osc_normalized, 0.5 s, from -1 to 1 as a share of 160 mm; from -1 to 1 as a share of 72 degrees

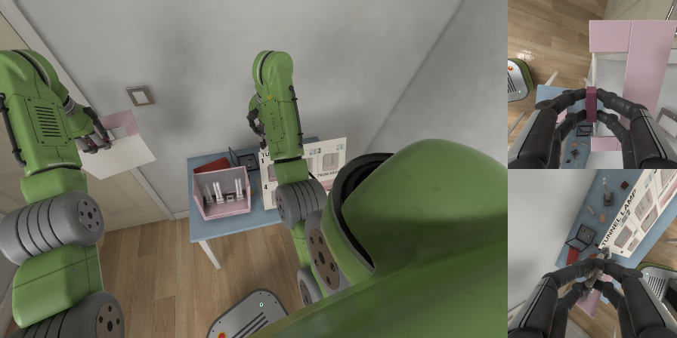R 533 -364 440, 32 -11 -94, -94 -19 -30, 0, tips 19 -5 145, 18 5 145, -18 5 146, -18 -4 146. L 724 103 468, 27 -3 -96, 95 -12 27, 8, tips 19 10 146, 18 -14 146, -18 -13 146, -18 12 146. Base. Head -34 52. Camera 96 -43 899, 51 -34 -79, -56 -83 0

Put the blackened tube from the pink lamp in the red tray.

[-0.001, -0.006, -0.001, 0.000, 0.000, 0.000, 1.00, 0.000, 0.000, 0.000, 0.000, 0.000, 0.000, 0.000, 0.000, 0.000, 0.000, 0.000, 0.000, 0.000, -0.006, 0.001, 0.000, 0.000, 0.000, 1.00, 0.000, 0.000, 0.000, 0.000, 0.000, 0.000, 0.000, 0.000, 0.000, 0.000, 0.000, 0.000, 0.435, -0.543, 0.241, 0.000, 0.000]
